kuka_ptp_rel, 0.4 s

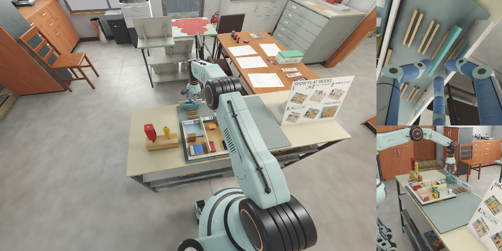R joints -4 67 42 0 67 4, 685 54 111, -1 0 -100, 100 0 -1, 26, tips 0 -21 146, 18 10 147, -19 10 147. Torso joints 314. Base. Camera 40 198 774, 55 -9 -83, -17 -99 0

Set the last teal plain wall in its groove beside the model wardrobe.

PTP_REL {A1 -0.03, A2 1.34, A3 -1.67, A4 -0.01, A5 0.34, A6 0.03}
